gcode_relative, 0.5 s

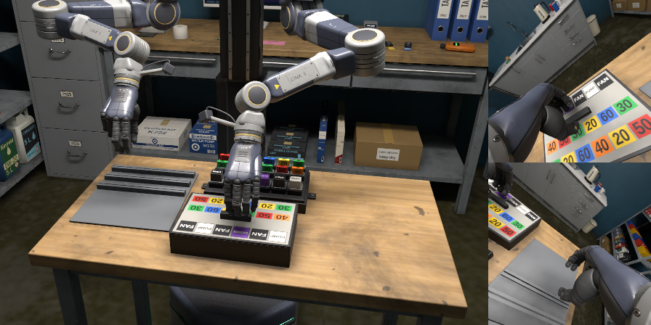R 479 -169 1036, 0 0 -100, 100 1 0, 45, tips 15 17 124, 23 76 125, 6 77 126, -10 40 66, -22 39 59. L 611 127 974, 0 0 -100, -100 0 0, 29, tips 15 -25 124, 21 -69 125, 4 -69 125, -12 -69 122, -27 -72 109. Base. Camera 1526 317 1566, -87 -16 -46, -19 98 0

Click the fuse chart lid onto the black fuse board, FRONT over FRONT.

T1 G91 G1 X0.0 Y0.0 Z0.0 A0.0 B0.0 C0.0 S44.8
T2 G91 G1 X-0.3 Y0.3 Z-20.7 A0.0 B0.0 C0.0 S13.2
T2 M100 (thumb) 0.2 -6.9 0.0
T2 M100 (index) 0.0 8.6 0.1
T2 M100 (middle) 0.0 8.7 0.1
T2 M100 (ring) 0.0 8.8 0.0
T2 M100 (little) -0.2 8.8 0.1
